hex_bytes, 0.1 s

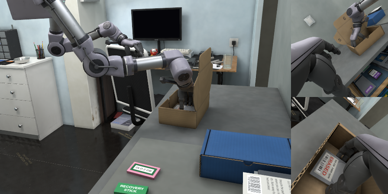R 155 440 1050, 1 100 2, 42 -2 91, 68, tips 15 -1 124, 24 82 125, 5 82 125, -14 81 122, -34 76 109. L -56 286 1352, 33 90 -27, -70 43 57, 71, tips 15 12 123, 26 -105 125, 5 -44 75, -11 -40 66, -27 -38 59. Base. Camera 1297, -2 34 94, 100 5 0

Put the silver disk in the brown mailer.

8017F88008008008004308007F080180081280080081C8027FF81A8007F8813800800800800800800800415800800800800800800800800800800800800800800800800800800
